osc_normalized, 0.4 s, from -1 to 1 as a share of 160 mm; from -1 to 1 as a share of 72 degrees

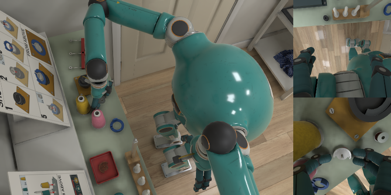R 431 -122 5, -1 1 -100, -60 -80 0, 45, tips 0 -32 129, 12 31 131, -12 30 130. L 220 247 233, 0 0 -100, 0 -100 0, 126, tips 0 75 145, 12 -74 147, -12 -74 147. Base. Camera 462 362 989, -20 -41 -89, -96 26 9

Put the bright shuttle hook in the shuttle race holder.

[0.000, 0.001, -0.034, 0.000, 0.000, 0.000, 0.29, 0.000, 0.000, 0.000, 0.000, 0.000, 0.000, 0.000, 0.000, 0.000, 0.000, 0.000, 0.000, 0.000, 0.000, 0.000, -1.00, 0.000, 0.000, 0.000, 0.000, 0.000, 0.000, 0.000, 0.000, 0.000, 0.000, 0.000, 0.000]
